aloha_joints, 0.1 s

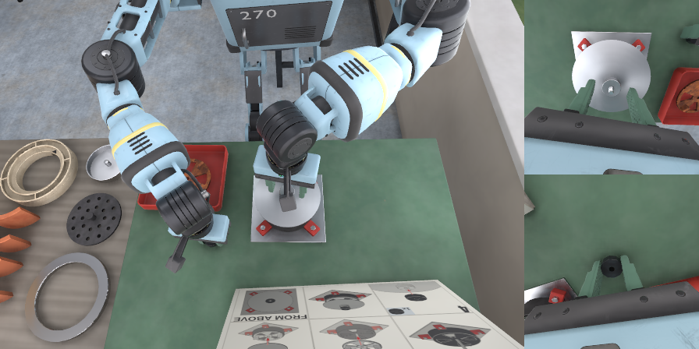R joints 116 18 -102 53 -84 80 -136, 654 -176 865, 0 0 -100, -15 -99 0, 31. L joints 125 5 -99 65 -79 86 -135, 578 0 961, 0 -1 -100, -25 -97 1, 54. Torso joints 405. Base. Camera 850 -5 1569, -45 -7 -89, 1 100 -8
[2.189, 0.082, -1.723, 1.131, -1.374, 1.503, -2.361, 0.49, 2.018, 0.308, -1.772, 0.925, -1.461, 1.399, -2.377, 0.28, 0.405, 0.000, 0.000, 0.000]

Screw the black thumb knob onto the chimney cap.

[2.225, 0.144, -1.705, 1.198, -1.359, 1.532, -2.353, 0.49, 2.049, 0.313, -1.762, 0.953, -1.454, 1.429, -2.373, 0.00, 0.405, 0.000, 0.000, 0.000]
